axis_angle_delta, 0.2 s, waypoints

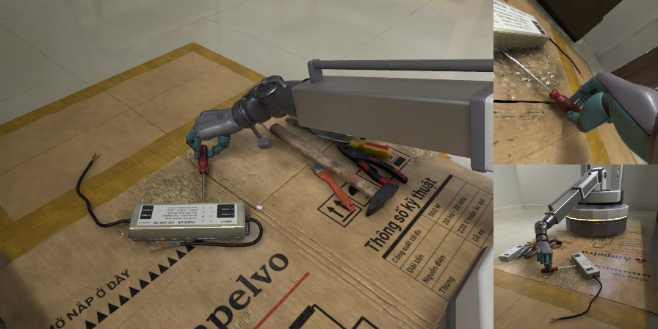R 882 -1 41, 33 6 -94, 61 75 26, 16, tips 15 34 122, 24 65 123, 5 64 123, -8 29 64, -17 31 57. Camera 326 434 655, 51 -53 -68, -72 -69 0

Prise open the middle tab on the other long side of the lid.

position: -0.6 -0.8 -0.4; rotation: -0.24 0.78 -0.58 6.9; gripper: 0.1; thumb: 0.8 4.4 -3.0; index: -0.5 -2.9 -1.1; middle: 0.0 -1.9 -0.9; ring: 0.0 0.0 -0.1; little: 0.1 0.0 0.1
